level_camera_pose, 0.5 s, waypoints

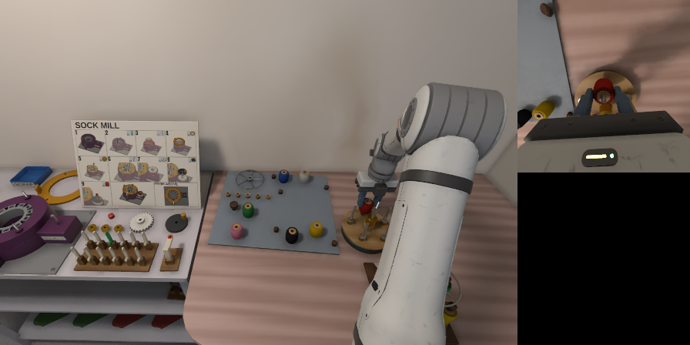R 363 629 573, 0 100 0, 100 0 -2, 39. Base. Camera 721, 0 65 76, 100 0 0
R591657393500600500600500498039 B500500500

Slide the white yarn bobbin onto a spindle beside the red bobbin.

R591657393501600500600499498051
